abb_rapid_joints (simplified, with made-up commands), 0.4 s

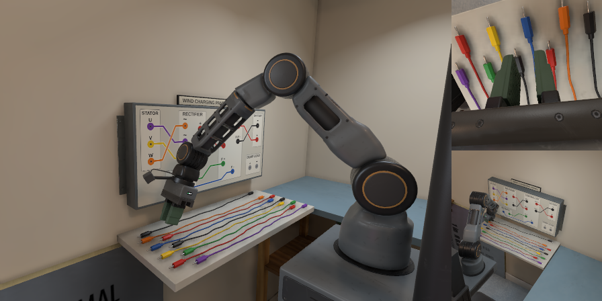R joints -20 36 99 34 39 -92, 513 237 80, 3 39 -92, 100 -7 1, 20. Torso joints 503. Base. Camera -62 615 378, 69 -71 -15, -72 -70 3
MoveAbsJ [-20.0,36.4,99.2,34.4,39.4,-92.0], v10, fine, tool0;
g_MoveTo 19.9;
Set_torso [503.5];
Set_base [0.0,0.0,0.0];

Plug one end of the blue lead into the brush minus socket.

MoveAbsJ [-21.2,41.8,94.3,36.9,40.1,-97.1], v80, fine, tool0;
